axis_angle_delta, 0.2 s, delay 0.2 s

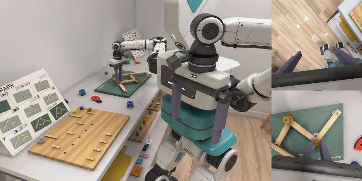R 31 -691 847, 0 0 -100, 97 25 0, 24. L 349 269 1107, 0 0 -100, 0 -100 0, 128. Base. Camera 749 570 1442, -51 -74 -43, -82 57 -2

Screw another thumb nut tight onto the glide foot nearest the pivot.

right position: 0.0 0.0 0.0; rotation: 0.00 0.00 -1.00 49.9; gripper: 0.0
left position: 0.0 0.0 0.0
base: 0.0 0.0 0.0
